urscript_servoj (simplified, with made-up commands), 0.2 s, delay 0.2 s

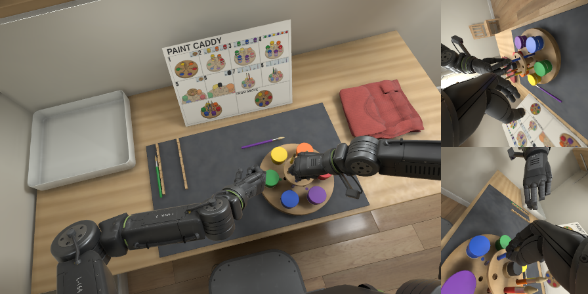R joints 88 72 -123 125 83 -23 -24, 375 -192 155, 5 5 -100, 34 94 6, 0, tips 12 31 104, 19 39 104, 5 46 106, -9 35 50, -18 34 45. L joints 53 31 -89 129 8 -60 -18, 412 -48 206, 83 -4 -55, 17 97 18, 20, tips 13 -23 104, 20 -55 105, 5 -56 105, -8 -34 56, -18 -33 50. Torso joints 791. Base. Camera 195 10 894, 40 0 -91, -22 -97 -9
right: servoj([1.5392, 1.2620, -2.1511, 2.1808, 1.4422, -0.3967, -0.4157])
right: rq_move(255)
right: set_thumb([0.012, 0.031, 0.104])
right: set_index([0.019, 0.039, 0.104])
right: set_middle([0.005, 0.046, 0.106])
right: set_ring([-0.009, 0.035, 0.050])
right: set_little([-0.018, 0.034, 0.045])
left: servoj([0.9222, 0.5424, -1.5536, 2.2457, 0.1328, -1.0387, -0.3134])
left: rq_move(193)
left: set_thumb([0.013, -0.023, 0.104])
left: set_index([0.020, -0.055, 0.105])
left: set_middle([0.005, -0.056, 0.105])
left: set_ring([-0.008, -0.034, 0.056])
left: set_little([-0.018, -0.033, 0.050])
set_torso([0.791])
set_base([0.000, 0.000, 0.0000])

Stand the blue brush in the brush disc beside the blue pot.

right: servoj([1.5292, 1.2537, -2.1524, 2.1746, 1.4240, -0.3896, -0.4008])
right: set_thumb([0.011, 0.038, 0.102])
right: set_index([0.020, 0.039, 0.105])
right: set_middle([0.005, 0.040, 0.103])
right: set_ring([-0.009, 0.034, 0.050])
left: set_middle([0.005, -0.055, 0.105])
left: set_ring([-0.008, -0.034, 0.055])
set_base([0.000, 0.000, -0.0002])
